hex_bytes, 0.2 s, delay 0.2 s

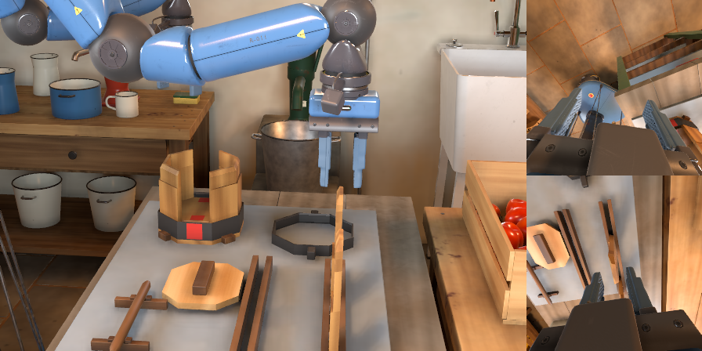R 115 380 1063, 0 100 0, 100 0 -9, 36. L -182 401 1706, 0 100 0, 75 0 -66, 94. Base. Camera 603, 0 34 94, 100 -1 0

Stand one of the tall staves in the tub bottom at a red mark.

80180898A8008008009E7800800800800800800000800800800
